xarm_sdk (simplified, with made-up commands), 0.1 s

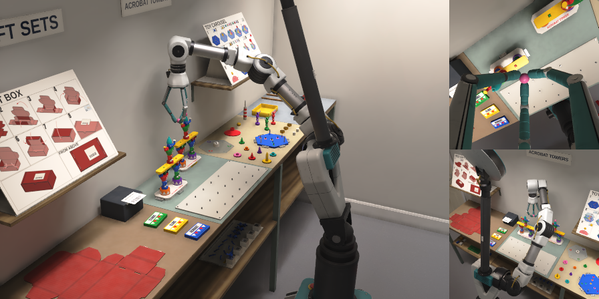R 693 -36 277, 2 -1 -100, -90 -43 -2, 13, tips 0 -13 199, 12 6 199, -10 7 199. Camera -228 1682 1002, 35 -84 -40, -92 -39 0
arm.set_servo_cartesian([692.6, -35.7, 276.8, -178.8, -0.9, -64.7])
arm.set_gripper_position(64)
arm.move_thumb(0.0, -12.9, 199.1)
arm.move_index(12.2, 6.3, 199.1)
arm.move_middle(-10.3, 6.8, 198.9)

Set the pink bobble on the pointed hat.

arm.set_servo_cartesian([694.3, 1.8, 313.9, -179.4, -0.4, -77.5])
arm.set_gripper_position(1)
arm.move_thumb(0.0, -6.2, 197.0)
arm.move_index(3.9, 0.9, 196.0)
arm.move_middle(-3.8, 2.0, 195.8)
